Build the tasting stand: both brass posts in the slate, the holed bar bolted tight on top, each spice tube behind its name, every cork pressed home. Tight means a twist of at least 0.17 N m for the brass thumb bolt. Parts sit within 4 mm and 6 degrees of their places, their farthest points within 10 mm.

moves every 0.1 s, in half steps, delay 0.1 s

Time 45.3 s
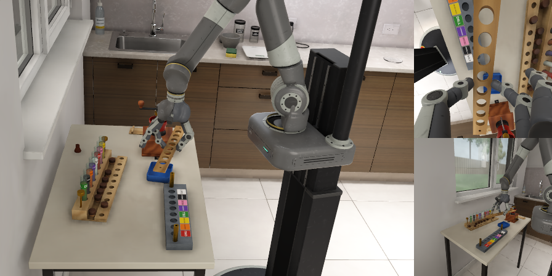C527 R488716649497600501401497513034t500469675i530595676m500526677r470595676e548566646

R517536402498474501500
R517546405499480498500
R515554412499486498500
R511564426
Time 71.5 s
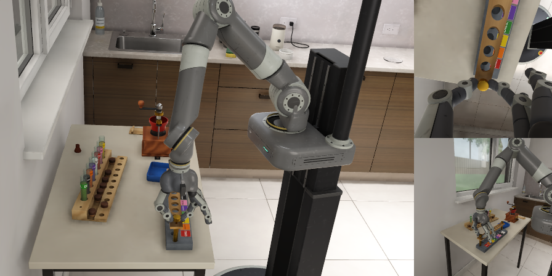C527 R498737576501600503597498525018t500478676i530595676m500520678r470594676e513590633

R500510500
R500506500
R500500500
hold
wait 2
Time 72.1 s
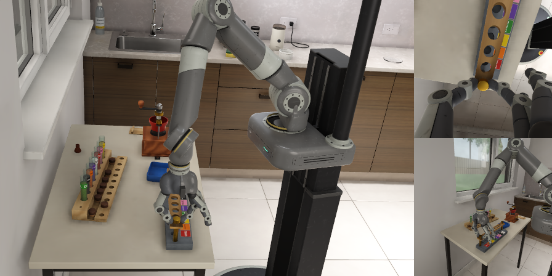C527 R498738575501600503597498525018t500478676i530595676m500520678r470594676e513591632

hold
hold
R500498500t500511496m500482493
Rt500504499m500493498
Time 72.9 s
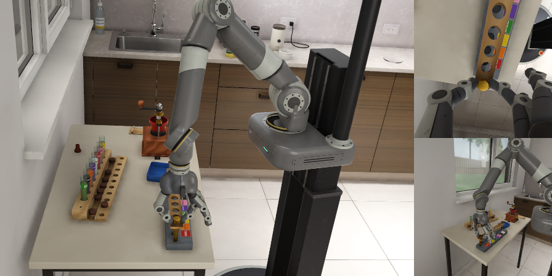C527 R498738575501600503597498525022t500476676i530595676m500522678r470594676e513591632

Rt500496500i500514493m500504500r500513494
Ri500520489r500520489
Ri500522486
R501496502496500501500i500515489r500515490
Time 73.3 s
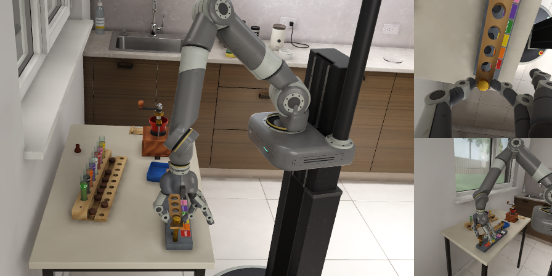C527 R498738575501600503597498525030t500472676i530607670m500526678r470606671e513591632

R501492502493496504500i500510492r500511492
R500494500494482502500i500506495r500509493
R500498500500468500500
R500502500502464499500i500502498r500503497
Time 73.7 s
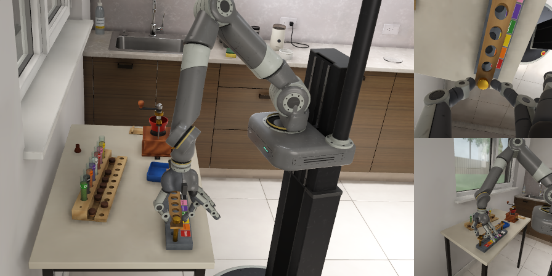C527 R498737575500600500595500531031t500472676i530623659m500527678r470621660e514590634

R500502500500464500500t500505500m500495500
R500502500500464500500
R500504500500466500500t500505500m500495500
R500504500500480500500t500505500m500495500
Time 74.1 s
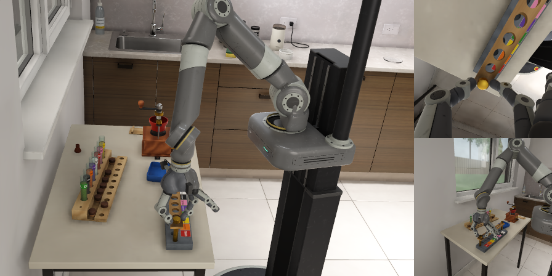C527 R498737575500600500581500559024t500475676i530624657m500523678r470624657e512592636

Rt500502500m500499500
Rt500504498i500498502m500493497r500498502
Rt500509497i500493506m500486495r500495505
Rt500512495i500493506m500482493r500493506
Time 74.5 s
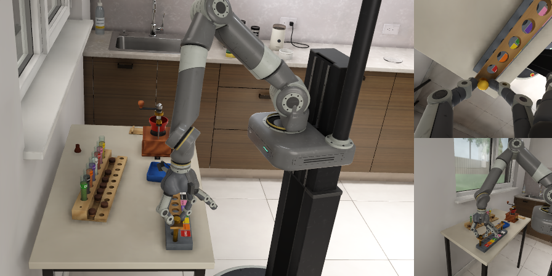C527 R498738575500600500578500563021t500477676i530624657m500521678r470624657e512592636

Ri500492506r500492506
R500500500500506500500t500512496i500492506r500492506
R500500500500524500500i500492506r500492506
R500500500500546500500i500492505r500492505
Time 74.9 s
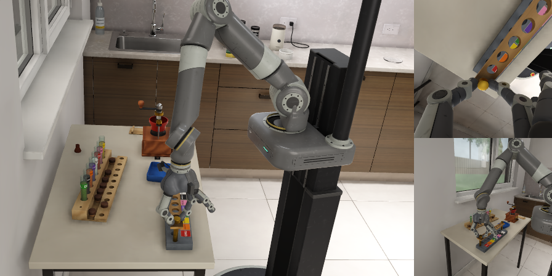C527 R498738575500600500579500562019t500478675i530615665m500520678r470615665e512592636

R500500500500574500500i500492505r500492505
R500500500500594500500i500492505r500492505
R500500500500600500500i500492505r500492505
R500498500500600500500i500493504r500493504
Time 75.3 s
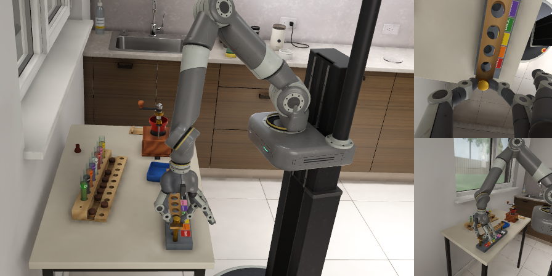C527 R498738575500600500600500504019t500478676i530604672m500520678r470604672e515589631

R500500500500602500500
R500500500500602500500
R500498500500600500500
R499500498501600502500i500499500r500498501
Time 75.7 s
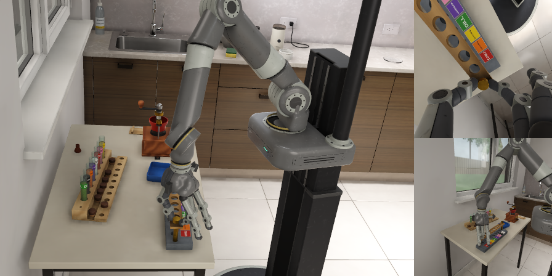C527 R498738575500600500580500439019t500478676i530598675m500520678r470599675e519587626

R499500498501602502500
R498498501500602500500i500498500
R498498501500600500500i500497501
R498500501500602500500
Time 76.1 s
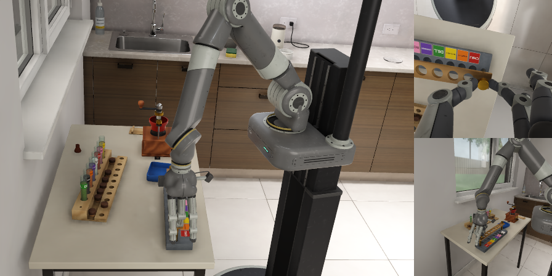C527 R498738575500600500504500400019t500478676i530596676m500520678r470597676e525584618

R498498501500602500500
R497498503500600500500
R497500503500600500500
R497498503500602500500
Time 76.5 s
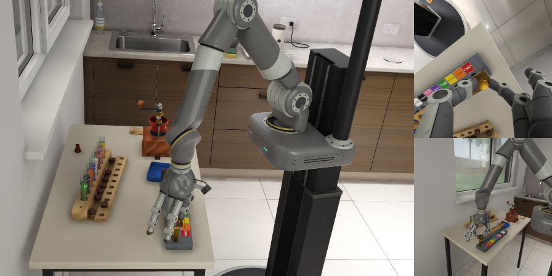C527 R498738575500600500440500420019t500478676i530595676m500520678r470597676e529583613

R497498503500602500500
R498500504501600502500
R498498504501602502500
R500498503500602500500
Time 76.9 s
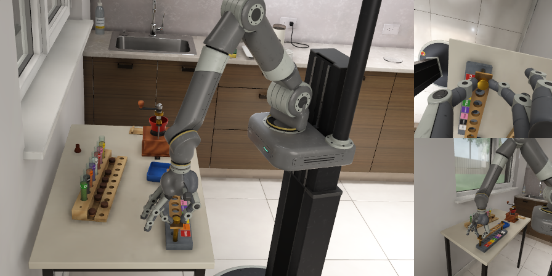C527 R498738575500600500401500486019t500478676i530595676m500520678r470597676e534582607

R498500504500600500500
R501498504500600500500e520502478
R501498504500602500500
R501500504500602500500
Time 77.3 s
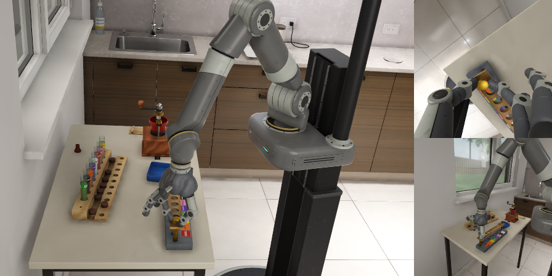C527 R498738575500600500420500560019t500478676i530595676m500520678r470597676e539582601

R501498504500602500500
R503498503500596500500
R501498502502576499500
R501498502502554499500t500508497m500488496
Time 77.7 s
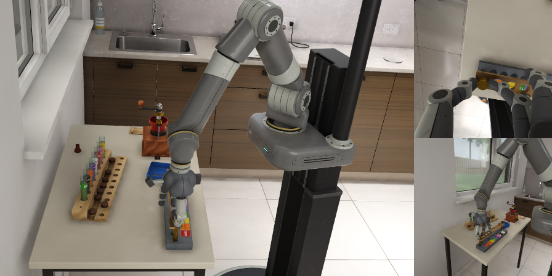C527 R498738575500600499484500599019t500478676i530595676m500520678r470597676e544583595

R501498502500524500500t500502499m500496499
R501498502500502500500t500499500m500501500
R501496502t500498500m500502500
R503494500500492500500t500497500m500503500
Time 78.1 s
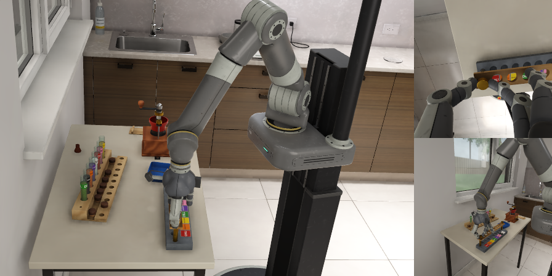C527 R498738575500600500508500600021t500476676i530595676m500521678r470597676e546584592

R501496502500474500500t500497500m500504500
R498498501500452500500t500497500i500502499m500503500r500502499
R500500500500424500500i500515492r500514492
R500500500500404500500i500517491r500517490
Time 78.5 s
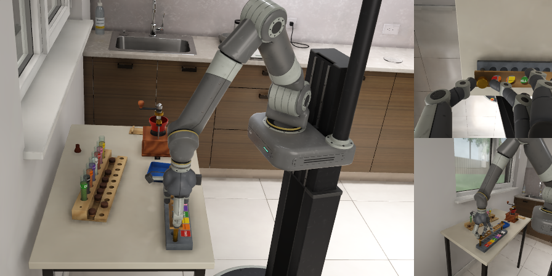C527 R498737575500600500488500599028t500473676i530595676m500525678r470597676e545583594

R500500500500398500500i500516490r500516490
R500500500500398500500i500515489r500512491
R500500500500398500500i500513490r500509493
R500500500500396500500r500507493
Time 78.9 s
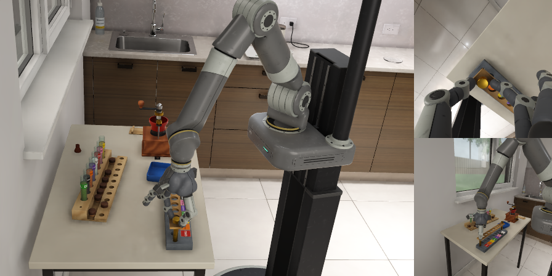C527 R498737575500600500423500563030t500472676i530615664m500525678r470617664e540582600

R500500500499396498500i500505496r500505496
R500500500500398497500
R498498501500398500500
R501500502500398500500
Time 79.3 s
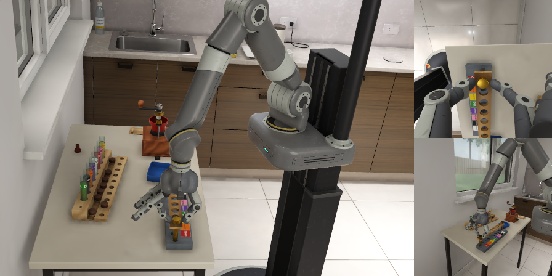C527 R498737575500600500401500488030t500472676i530624657m500525678r470624657e534582607

R501500502500398500500
R500500500500398500500
R500500500500398500500
R500500500500396500500
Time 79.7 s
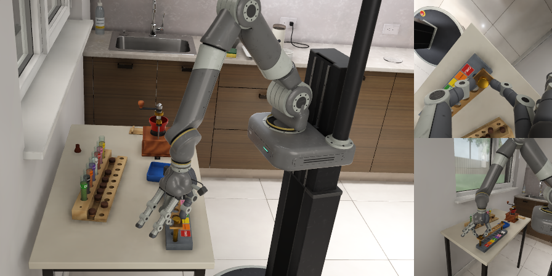C527 R498737575500600500439500421030t500472676i530625657m500525678r470624657e529582613

R498500501500396500500
R498500501500398500500
R500500500502398499500
R500500500502398499500
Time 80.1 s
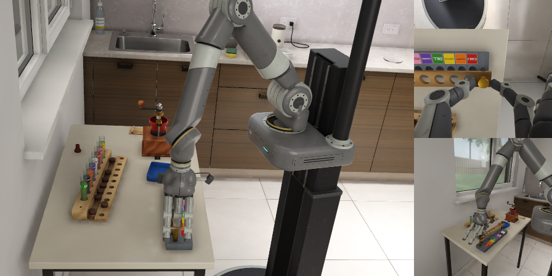C527 R498737575500600500525500403030t500472676i530625657m500525678r470624657e523584622

R500500500500398500500
R501500502500398500500
R501500502500398500500
R500500500500396500500
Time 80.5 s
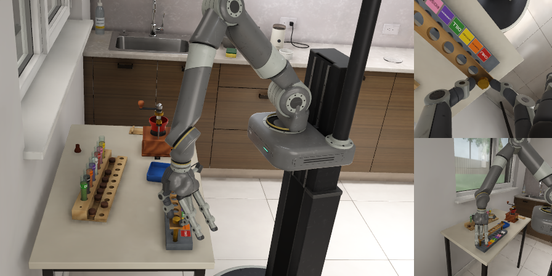C527 R498737575500600500581500442030t500472676i530625657m500525678r470624657e519586626

R500500500500396500500
R500500500500400500500
R500500500500408500500
R500502500500418500500t500506500m500495500
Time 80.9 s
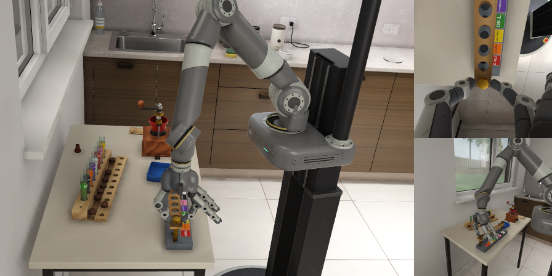C527 R498737576500600500599500517030t500472676i530625657m500525678r470624657e515589632

R500504500500438500500
R500504500500460500500t500506500m500494500e486512514
R502502499500482500500t500501500m500498500
R500502500t500505498i500498502m500493497r500499501
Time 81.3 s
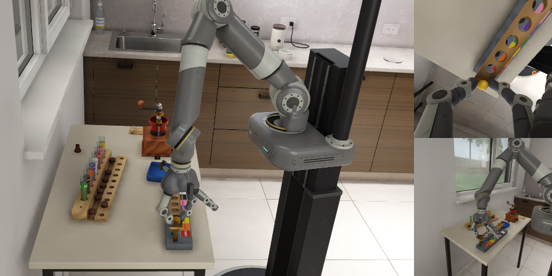C527 R498738575500600500579500562022t500476677i530625657m500521678r470624657e512592636

Rt500509496i500493506m500487494r500495504
Rt500512495i500493506m500483493r500492506
Ri500492506r500492506
Rt500511496i500492506m500483494r500492506
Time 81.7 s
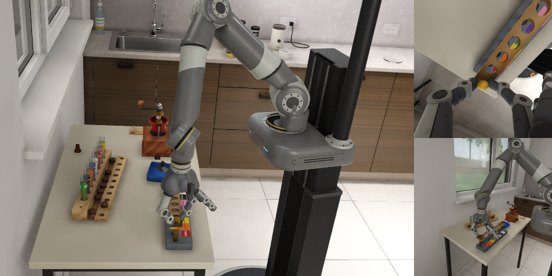C527 R498738575500600500578500563019t500478676i530619662m500520677r470618662e511592636

R500500500500504500500i500492506r500492505
R500500500500524500500i500492505r500492505
R500498500500548500500i500492505r500492505
R500498500500574500500i500492505r500492505
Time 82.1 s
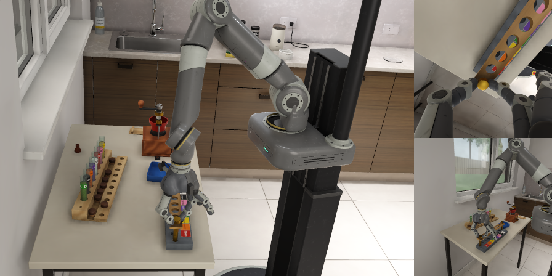C527 R498738575500600500583500556019t500478676i530610668m500520677r470609668e512592636

R500500500500592500500i500492505r500492505
R500500500500600500500i500493504r500491504
R500498500500602500500
R500498500500602500500r500495502
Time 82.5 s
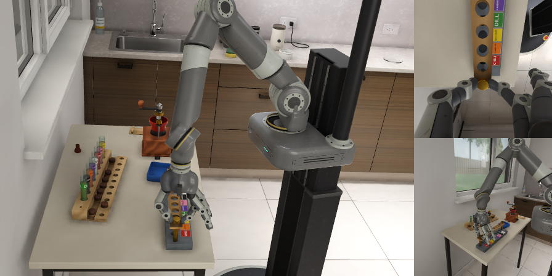C527 R498738575500600500600500494019t500478675i530600674m500520678r470600674e515589631

R500500500500602500500
R498498501500602500500
R498498501500600500500
R498500501501600502500
